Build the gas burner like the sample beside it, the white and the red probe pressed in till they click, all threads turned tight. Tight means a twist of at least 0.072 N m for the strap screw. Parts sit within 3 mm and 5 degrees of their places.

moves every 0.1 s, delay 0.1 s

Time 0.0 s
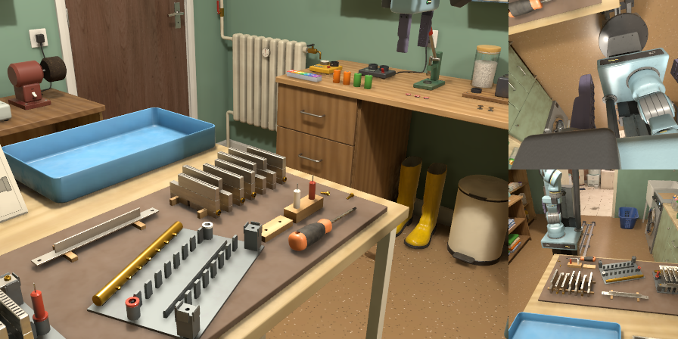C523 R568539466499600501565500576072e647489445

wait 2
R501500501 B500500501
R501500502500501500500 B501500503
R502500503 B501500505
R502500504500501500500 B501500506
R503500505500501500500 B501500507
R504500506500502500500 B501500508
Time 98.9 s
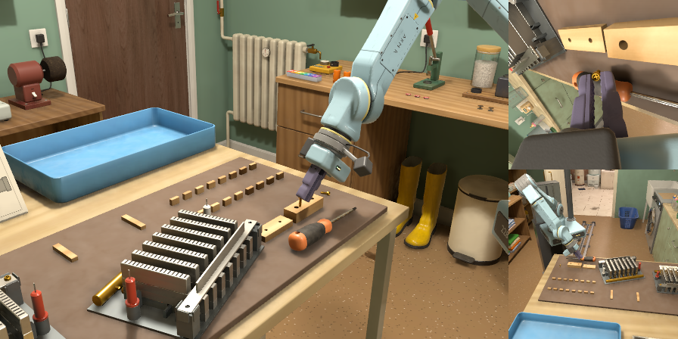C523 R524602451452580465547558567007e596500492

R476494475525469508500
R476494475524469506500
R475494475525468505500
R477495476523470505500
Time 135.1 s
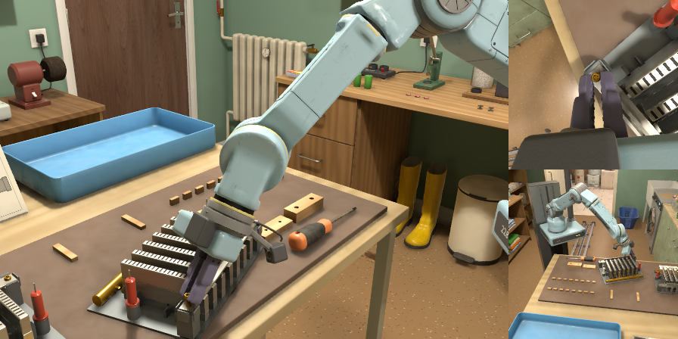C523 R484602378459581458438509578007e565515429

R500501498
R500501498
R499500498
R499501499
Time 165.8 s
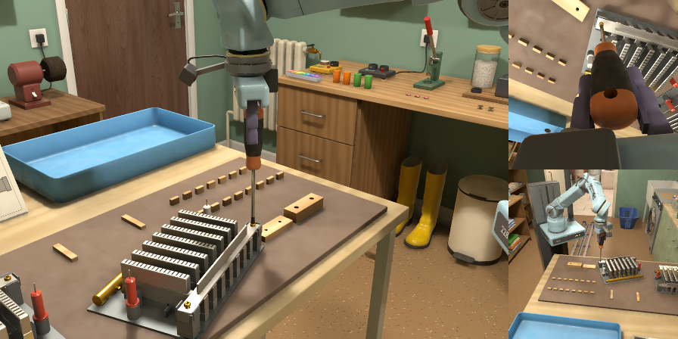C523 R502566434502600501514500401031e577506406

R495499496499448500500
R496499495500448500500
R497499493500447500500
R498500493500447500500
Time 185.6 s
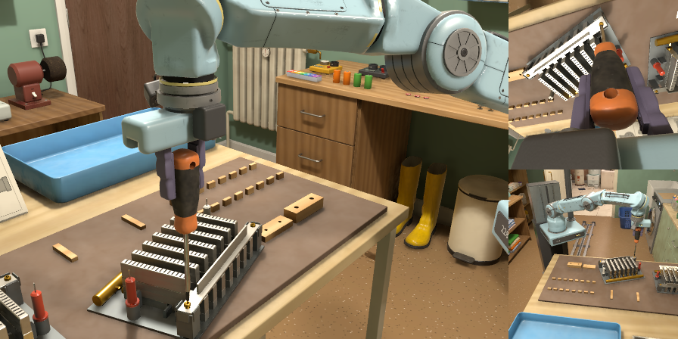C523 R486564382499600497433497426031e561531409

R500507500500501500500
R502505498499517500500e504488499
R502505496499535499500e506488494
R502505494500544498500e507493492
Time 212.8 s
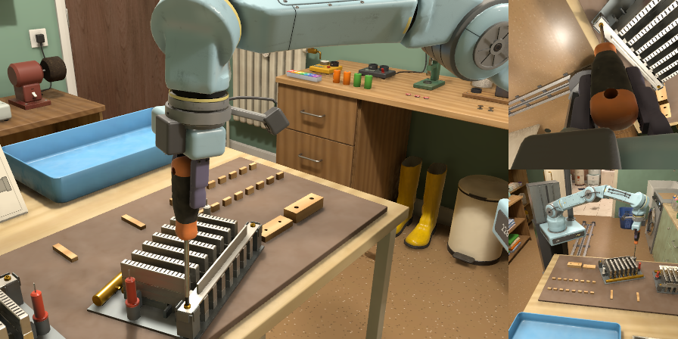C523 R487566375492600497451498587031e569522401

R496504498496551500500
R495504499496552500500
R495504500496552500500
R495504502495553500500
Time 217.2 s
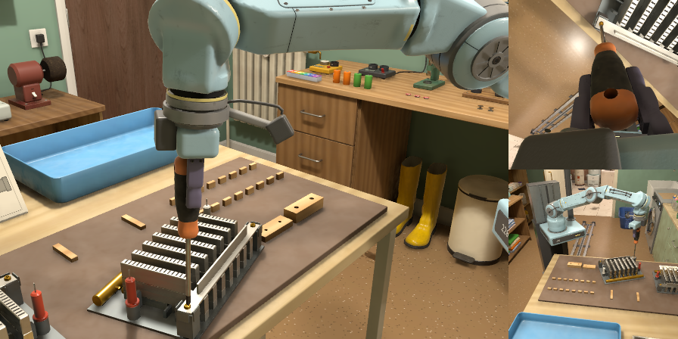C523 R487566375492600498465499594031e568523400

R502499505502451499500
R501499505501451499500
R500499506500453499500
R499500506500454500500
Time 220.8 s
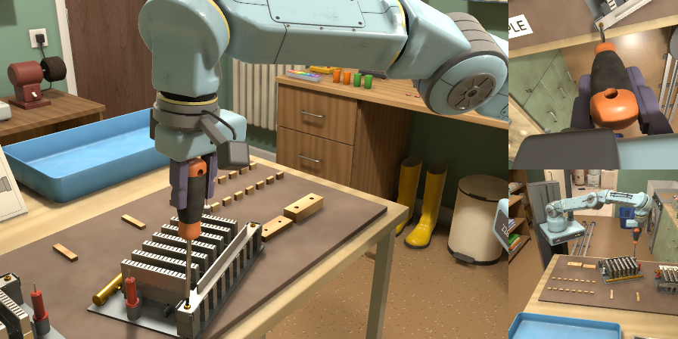C523 R484566375490600500565506576031e565532400

R502491501500499500500
R504485502500499500500
R504486504501498500500
R508490510501494499500
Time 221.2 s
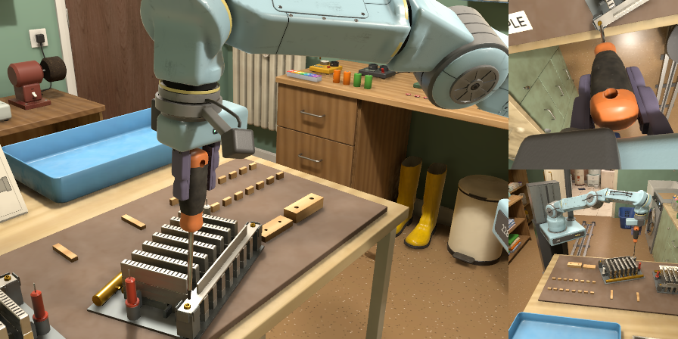C523 R484563376490600500563506578031e565530400

R513494517502489498500
R518499522503487498500
R521503524503486497500
R523503525503486497500
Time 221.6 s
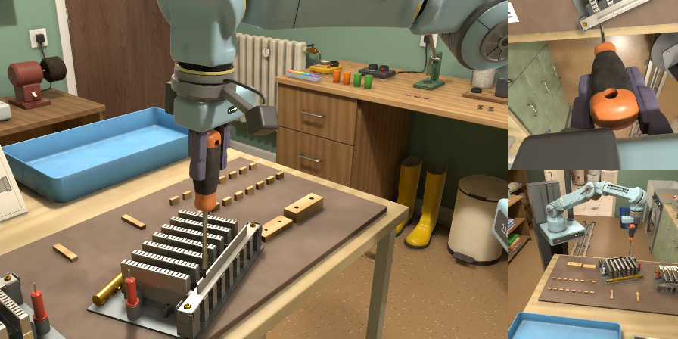C523 R489560382492600502551503586031e573515400

R526505530503484496500
R533506537504479495500
R536506542504477495500
R538507544503476494500
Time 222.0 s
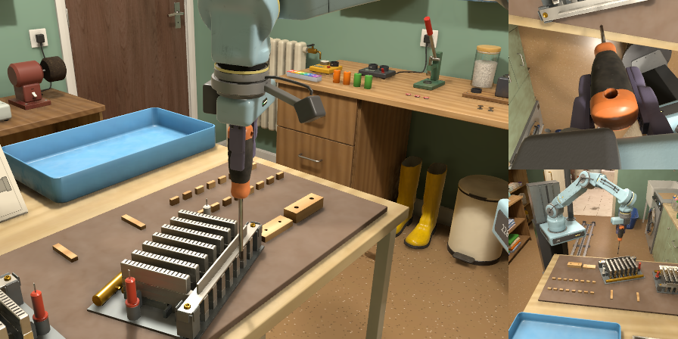C523 R501563396497600505527496596031e583500404

R539508545503475493500
R538507545503476493500
R539507546502475493500
R538507546502475493500
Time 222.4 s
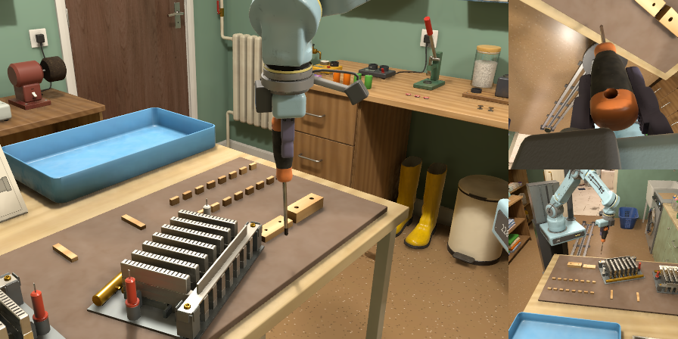C523 R517566416503599510489491599031e592487414

R538507546502476492500
R538507546501476492500
R537507545500476492500
R537507545500476492500
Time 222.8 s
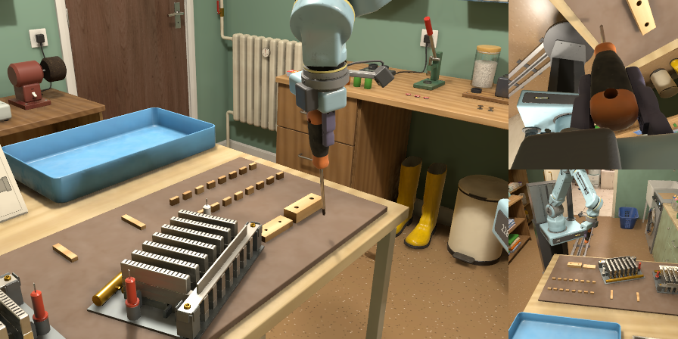C523 R534570436510598514452492587031e600480425

R533508540500479493500
R525509531500484494500
R515511520500490496500
R507513509500496498500
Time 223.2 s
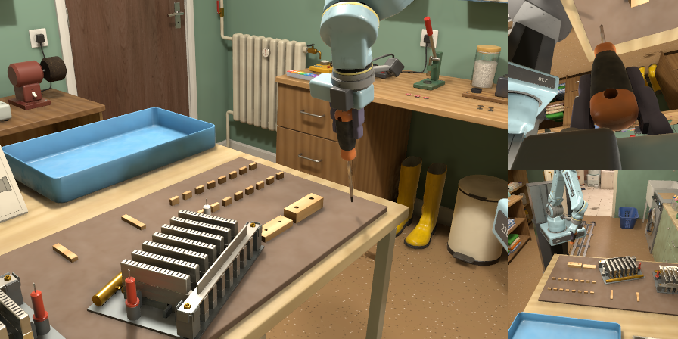C523 R548573454515597518427498568031e605476433

R502511502
hold
hold
R500500500
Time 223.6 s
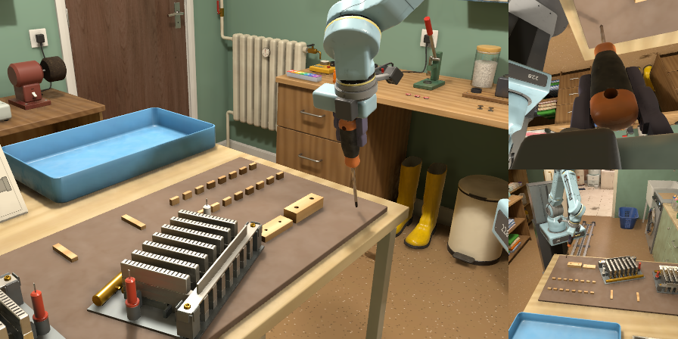C523 R550578456516597519424500565031e603477434

hold
R500502500
R500505500
R500506500500499500509
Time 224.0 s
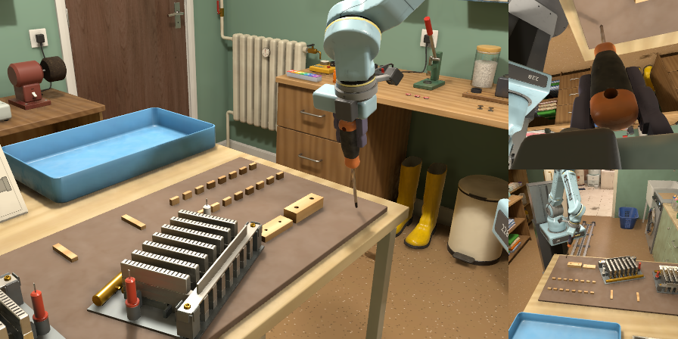C523 R550578456516597519424500565031e603477434

hold
R496503496
R489507488
R483511483
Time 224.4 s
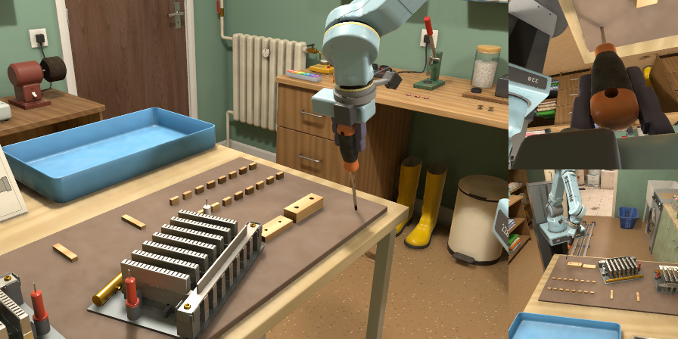C523 R549580455516597519424500565032e602478433

R482514482500500501500
R483515483
R484517484
R485519485e483514488
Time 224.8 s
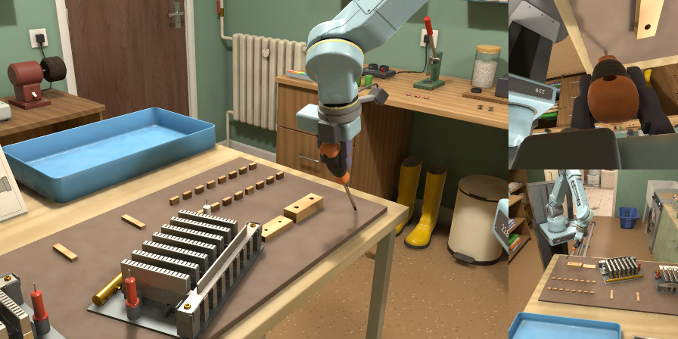C523 R541586447516597519424500565032e595482430

R486520486
R487521486
R488521487
R489522489
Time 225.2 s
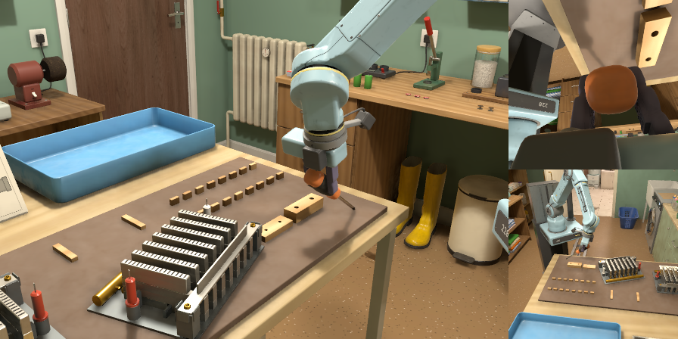C523 R535595441516597519424500565032e587489425

R490524489
R492525491
R493525493
R494525494
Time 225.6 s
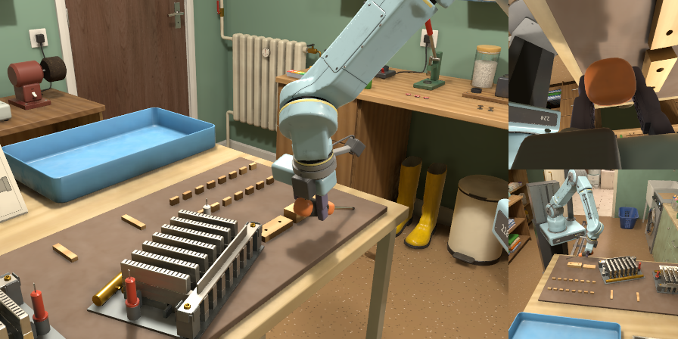C523 R531605436516597519424500565032e580496422

R496524495
R497520497
R498512498
R499505499
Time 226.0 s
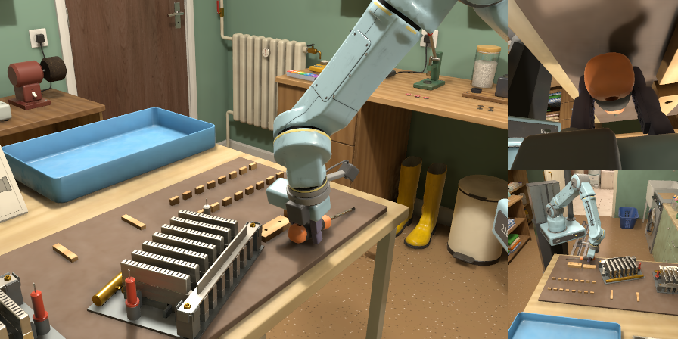C523 R530615434516597519424500565032e574503420

hold
R500500500
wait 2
R500500500500500500514
hold
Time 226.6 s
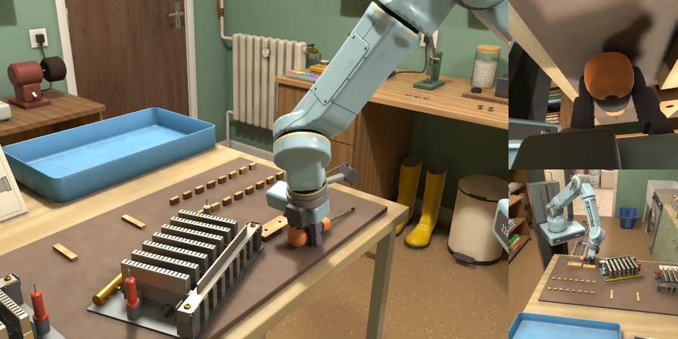C523 R530615434516597519424500565032e574504420

hold
hold
hold
hold
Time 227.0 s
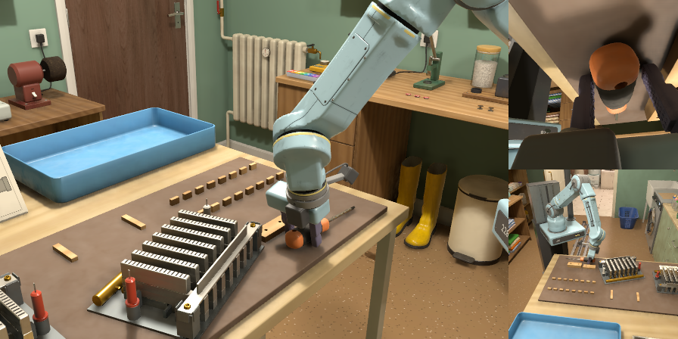C523 R530615434516597519424500565046e574504420

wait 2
R502498499
R503492498
R502474498
R500456499500500500526
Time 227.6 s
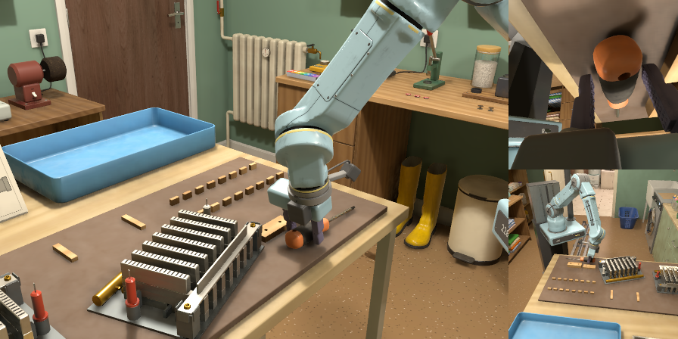C523 R530613434516597519424500565046e575502420

R500446500
R500447500
R500459500
R499473500
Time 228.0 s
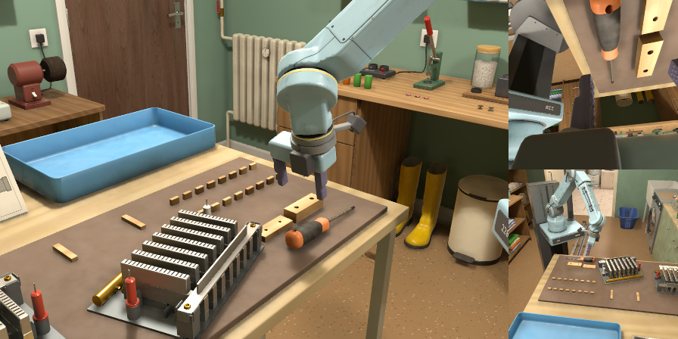C523 R531590434515597519424499565072e585491422

R499487500
hold
hold
hold
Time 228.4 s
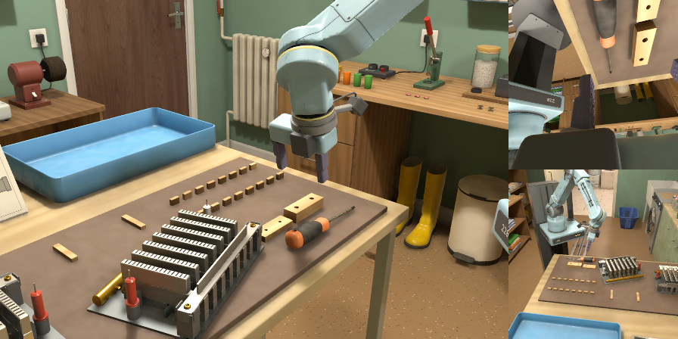C523 R530585434516597519424499565072e589488423

hold
hold
hold
hold
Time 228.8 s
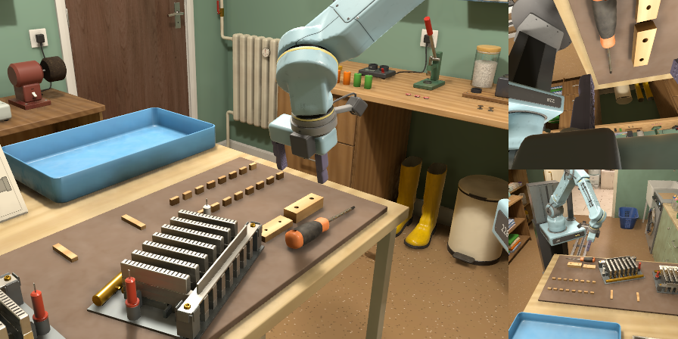C523 R530585434516597519424500565072e588488423

hold
hold
hold
hold
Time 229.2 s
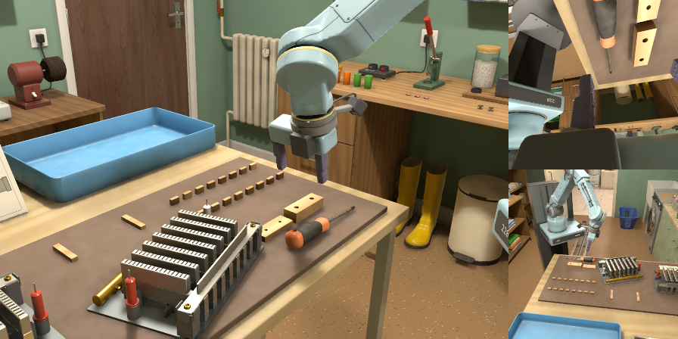C523 R530585434516597519424500565072e588488423

done
